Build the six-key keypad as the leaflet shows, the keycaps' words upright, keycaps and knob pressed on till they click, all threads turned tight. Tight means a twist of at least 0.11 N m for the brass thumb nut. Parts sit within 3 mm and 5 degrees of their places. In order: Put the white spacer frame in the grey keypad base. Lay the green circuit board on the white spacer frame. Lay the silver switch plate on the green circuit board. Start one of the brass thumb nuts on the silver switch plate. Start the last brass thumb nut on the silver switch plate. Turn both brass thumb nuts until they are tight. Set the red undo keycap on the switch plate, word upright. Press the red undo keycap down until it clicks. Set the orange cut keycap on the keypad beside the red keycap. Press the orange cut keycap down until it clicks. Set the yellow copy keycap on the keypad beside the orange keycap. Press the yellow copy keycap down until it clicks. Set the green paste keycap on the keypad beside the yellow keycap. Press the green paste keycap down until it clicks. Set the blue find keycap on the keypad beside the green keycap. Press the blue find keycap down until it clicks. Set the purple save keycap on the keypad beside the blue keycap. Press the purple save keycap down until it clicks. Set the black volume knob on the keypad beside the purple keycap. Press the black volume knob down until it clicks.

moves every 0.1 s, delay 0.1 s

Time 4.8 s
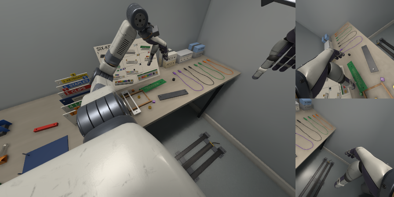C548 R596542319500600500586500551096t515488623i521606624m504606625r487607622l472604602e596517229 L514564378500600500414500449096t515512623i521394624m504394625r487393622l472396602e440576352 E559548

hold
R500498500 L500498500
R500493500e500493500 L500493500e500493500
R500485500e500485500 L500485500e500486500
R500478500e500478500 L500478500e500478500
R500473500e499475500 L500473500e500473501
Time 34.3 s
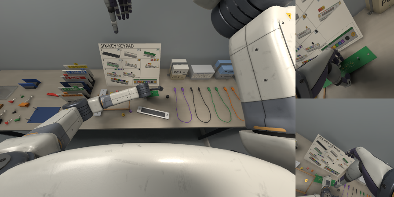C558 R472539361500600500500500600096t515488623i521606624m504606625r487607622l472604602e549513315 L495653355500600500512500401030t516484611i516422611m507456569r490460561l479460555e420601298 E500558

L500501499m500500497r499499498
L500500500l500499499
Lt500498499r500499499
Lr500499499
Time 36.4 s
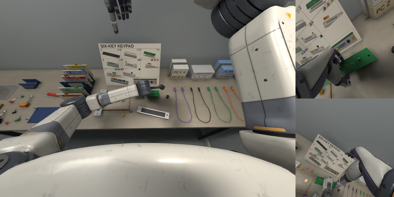C558 R472539361500600500500500600096t515488623i521606624m504606625r487607622l472604602e549513315 L498643349500600500505500400030t516484610i516423611m507455563r490457556l478458551e419599299 E500558

L526487453500516500500e503502500
L527492452500517500500e505503500
L524496455500516500500e506504499
L519500465499512500500e507505498
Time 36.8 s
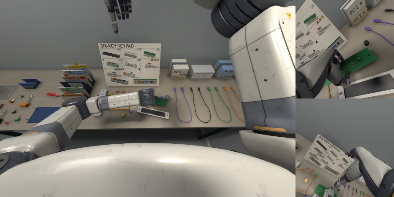C558 R472539361500600500500500600096t515488623i521606624m504606625r487607622l472604602e549513315 L508639331500600501484500401030t516484610i516423611m507455563r490457556l478458551e420600299 E500558

L513502476499508500500
L507503487
L503504495500502500500
hold
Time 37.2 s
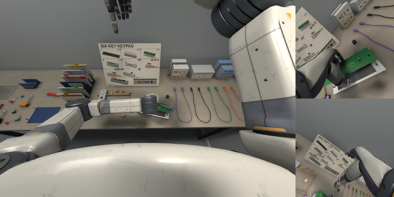C558 R472539361500600500500500600096t515488623i521606624m504606625r487607622l472604602e549513315 L511640324500600500476500403030t516484610i516423611m507455563r490457556l478458551e422601298 E500558

hold
L500500500
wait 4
L499502497499500498500
L498505494499500495500
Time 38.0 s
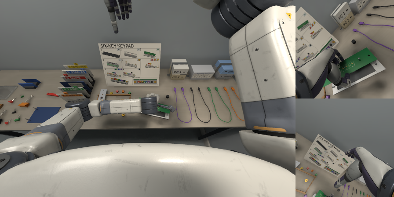C558 R472539361500600500500500600096t515488623i521606624m504606625r487607622l472604602e549513315 L511641324500600500476500403030t516484610i516423611m507455563r490457556l478458551e422602298 E500558

L496509489498501491500
L494512485498501489500
L494511486498501490500
L496508489499501492500
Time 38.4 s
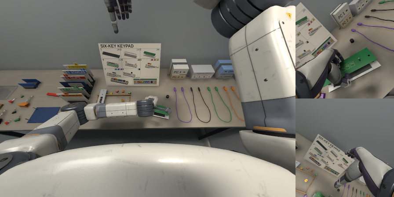C558 R472539361500600500500500600096t515488623i521606624m504606625r487607622l472604602e549513315 L510644320512599497475500403030t516484610i516423611m507455563r490457556l478458551e414604292 E500558

L499505495499500496500
L500504498
L501503500
hold
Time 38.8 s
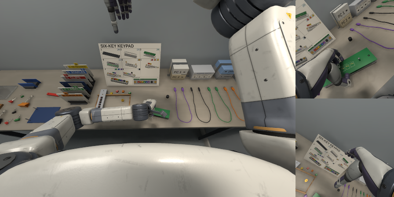C558 R472539361500600500500500600096t515488623i521606624m504606625r487607622l472604602e549513315 L510646318517599496475500403030t516484610i516423611m507455563r490457556l478458551e412605289 E500558

L500502500
L500502500
L500502500
hold
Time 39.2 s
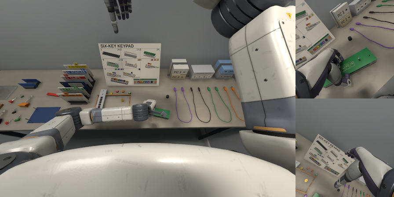C558 R472539361500600500500500600096t515488623i521606624m504606625r487607622l472604602e549513315 L510647318517599496475500403030t516484610i516423611m507455563r490457556l478458551e412606289 E500558

hold
hold
L500501500
L500502500
L500505500
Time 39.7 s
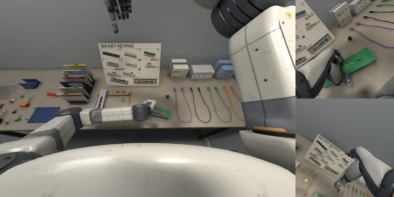C558 R472539361500600500500500600096t515488623i521606624m504606625r487607622l472604602e549513315 L510648318517599496475500403030t516484610i516423611m507455563r490457556l478458551e412606289 E500558

L500506500
L500506500
L500504500
hold
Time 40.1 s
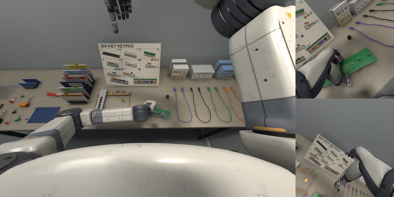C558 R472539361500600500500500600096t515488623i521606624m504606625r487607622l472604602e549513315 L510650318517599496475500403030t516484610i516423611m507455563r490457556l478458551e412606288 E500558

hold
Lt500497501i500503500
Lt500500502i500499503m500501504r500502503l501501503
Lt499505505i499494506m500500506r500501505l501502507
Lt499507506i499492506m500502508r500502506l501502505
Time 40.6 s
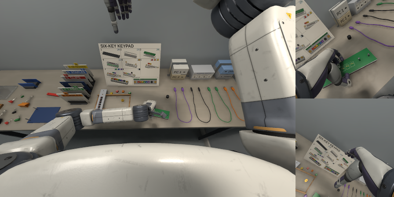C558 R472539361500600500500500600096t515488623i521606624m504606625r487607622l472604602e549513315 L510649318517599496475500403031t515484611i516421614m507456567r490459559l478460554e412606289 E500558

L500503500t498508506i499493505m500501507
Lt500504503i500498502m500500505r500500502l500500502e499497502
L500497500r500500502
L500492500r500500502l500500502
